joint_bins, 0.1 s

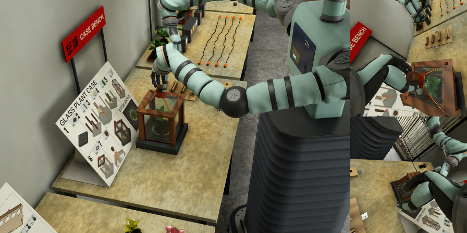R joints 62 77 -61 82 156 -92 -58, 461 -337 265, 3 1 -100, -12 99 0, 44, tips 13 11 104, 18 67 105, 3 67 106. L joints 74 9 -49 60 88 -76 11, 537 -125 248, 0 0 -100, -41 91 0, 35, tips 12 -15 104, 18 -63 105, 3 -63 105. Torso joints 343. Base. Camera 560 1046 1007, -5 -79 -61, -100 8 -2

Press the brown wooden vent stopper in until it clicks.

128 128 128 128 128 128 128 138 128 128 128 128 128 128 128 128 128 128 128 128 128 128 128 128 120 128 128 128 128 128 128 128 128 129 128 128 128 128
